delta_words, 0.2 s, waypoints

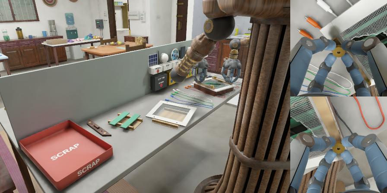R 667 516 1490, -1 100 0, 81 0 -58, 23, tips 0 -22 178, 22 0 179, -1 21 178, -21 0 178. L 426 515 1524, 0 100 0, 77 0 64, 23, tips 0 21 179, 21 0 178, -1 -21 179, -22 0 178. Base. Camera 1397, -1 39 92, 100 3 0

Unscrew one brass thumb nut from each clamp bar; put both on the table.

R down 1 cw 4 open 4t500499500i501500500m500503500r499500500 L down 1 cw 4 open 4t500501500i503500499m500499500r499500500
